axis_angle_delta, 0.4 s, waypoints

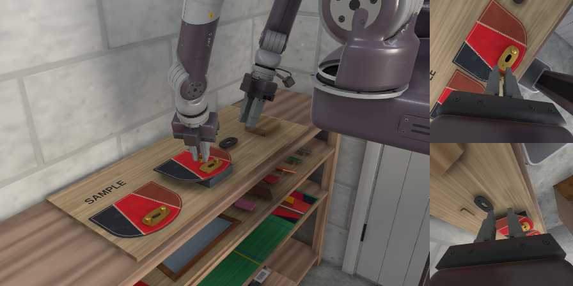R 408 -128 107, 14 31 -94, -90 44 1, 27. L 414 85 97, 12 -33 -93, -94 -35 0, 14. Base. Camera -61 722 539, 50 -73 -46, -83 -56 -1

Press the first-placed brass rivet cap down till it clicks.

right position: -0.3 -9.7 0.7; rotation: -0.95 0.29 -0.14 0.6
left position: -0.3 -1.1 -0.6; rotation: -0.07 0.02 -1.00 3.3; gripper: 0.0
base: 0.0 0.0 0.0
